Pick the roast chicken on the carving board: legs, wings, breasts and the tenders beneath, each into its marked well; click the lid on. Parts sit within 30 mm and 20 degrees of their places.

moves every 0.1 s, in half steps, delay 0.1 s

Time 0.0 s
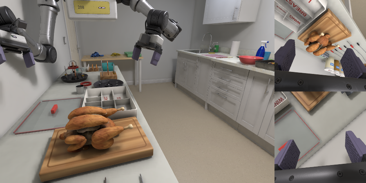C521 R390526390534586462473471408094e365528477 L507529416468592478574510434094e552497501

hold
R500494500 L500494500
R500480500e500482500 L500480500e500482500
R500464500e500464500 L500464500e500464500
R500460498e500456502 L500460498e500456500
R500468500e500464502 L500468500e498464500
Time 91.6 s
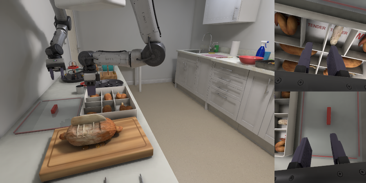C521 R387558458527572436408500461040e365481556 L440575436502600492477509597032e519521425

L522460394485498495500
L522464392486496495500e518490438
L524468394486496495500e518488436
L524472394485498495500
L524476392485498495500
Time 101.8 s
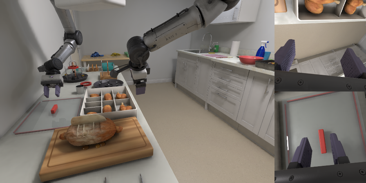C521 R389575431516572432403500477040e387507536 L500554412500587550479451585094e569466384

L523498494
L510500498502500500500
hold
hold
hold
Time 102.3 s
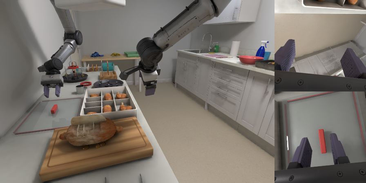C521 R389575431516572432403500477040e387507536 L510553409500583556478445581094e570459380

hold
L499500502
hold
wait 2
R501508498
R503520493
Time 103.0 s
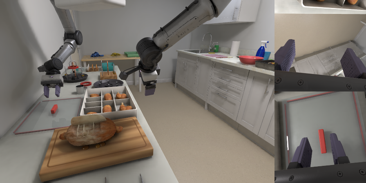C521 R389575431516572432403500477040e387507536 L510553409500583556478445581094e570459380

R505536485
R505546478 L500500500
R504550481500502500500
R503546485
R503536493
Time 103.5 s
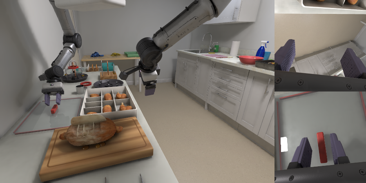C521 R390586427515572432402500478040e388511530 L510553409500583556478445581094e570459380

R500528498
R498518500
R500510500
hold
hold
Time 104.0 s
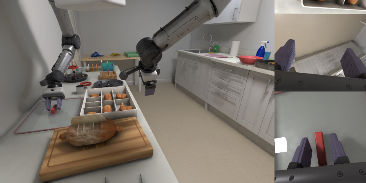C521 R391592426515572432402500478040e386513526 L510553409500583556478445581094e570459380

R500500500500500500460
hold
hold
hold
hold
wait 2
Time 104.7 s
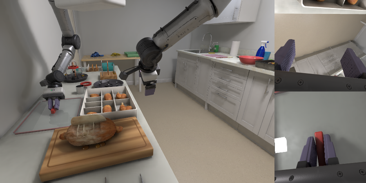C521 R391592426515572432402500478016e386513526 L510553409500583556478445581094e570459380

hold
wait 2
Re485500499
hold
Re475500498
R500496500
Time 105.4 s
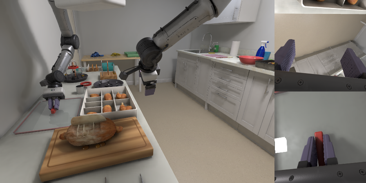C521 R391592426515572432402500478016e384513526 L510553409499583556478445581094e570459380

R498486500
R502470500e518494514
R502450500e534488523
R506434501e541484525
R515430505
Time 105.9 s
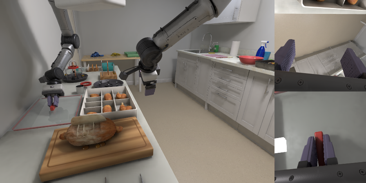C521 R391586426515572432402500478016e386512529 L510553409500583556478445581094e570459380

R534438506
R562450510
R584464515
R597478520
R601486519
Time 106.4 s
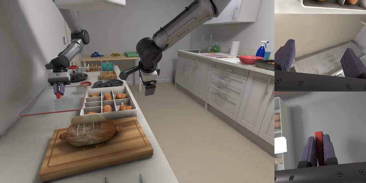C521 R403571429515572432402500478016e402506535 L510553409500583556478445581094e570459380

R604492521e582464509
R602496521e575464505
R604498521
R604500521
R604504521
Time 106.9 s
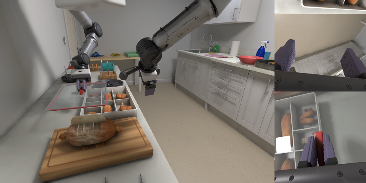C521 R428569434515572432402499478016e425496537 L509553409500583556478445581094e570459380

R599508520
R593512519
R576514517
R552514512
R528510506e506500492
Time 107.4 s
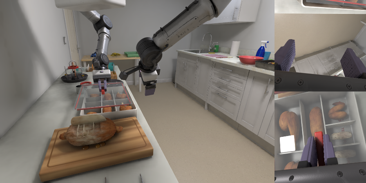C521 R456571440515572432402499478016e442486534 L510553409500583556478445581094e570459380

R511506502
hold
hold
hold
R498502500
R498508500
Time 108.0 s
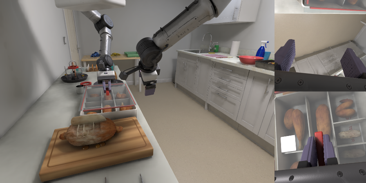C521 R459573441515572432402500478016e443486533 L510553409500583556478445581094e570459380

R498514500
R498518500
R500518500
R500516500
R500516500
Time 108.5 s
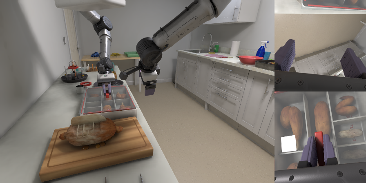C521 R459577441515572432402500478016e442488532 L510553409500583556478445581094e570459380

R498514500
R498518500
R498524500
R498526500e488520493
R498526500e488520493
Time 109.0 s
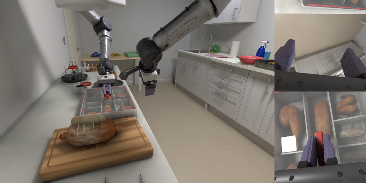C521 R459578441515572432402500478016e441489531 L510553410500583556478445581094e570459381

R498524500e495514489
Re497512488
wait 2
R498520500
R498516500
R498510500
R498502500
R498498500
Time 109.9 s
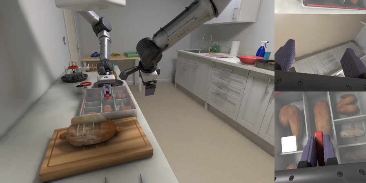C521 R459579441515571432402500478016e440490531 L510553409500583556478445581094e570459380

R498496500
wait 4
R500498500
R500500500502502500529
hold
hold
hold
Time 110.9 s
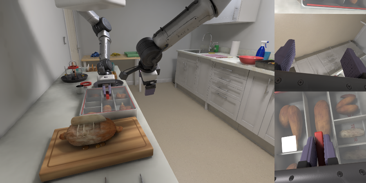C521 R459578441516572432402500478017e440490531 L510553409500583556478445581094e570459380

hold
hold
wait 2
R500498500
R499490502
R499480504
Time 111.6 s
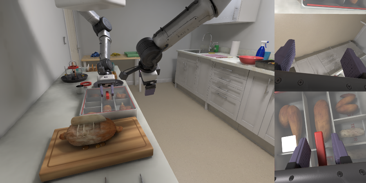C521 R459578441515572432402500479045e441490531 L510553409500583556478445581094e570459380

R496462507
R490446509
R473438506e488472538
R458434504
R445436501
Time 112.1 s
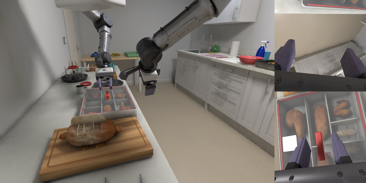C521 R457569442515572432402501479045e441484538 L510553409500583556478445581094e570459380

R442442499
R454458498
R471474499
R485488499
hold
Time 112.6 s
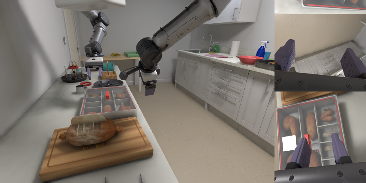C521 R444554442515572432402501478045e434481545 L510553409500583556478445581094e570459380

hold
hold
hold
hold
hold
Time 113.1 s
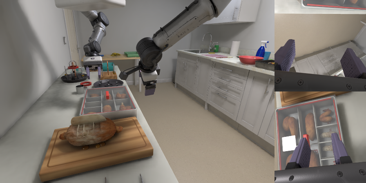C521 R443553442515572432402500479045e434481545 L510553409500583556478445581094e570459380

hold
hold
hold
hold
hold
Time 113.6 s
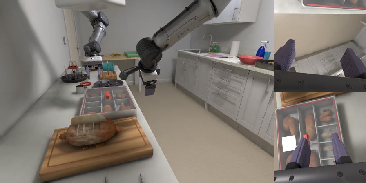C521 R443553442515572432402500479045e434481545 L510553409500583556478445581094e570459380

done
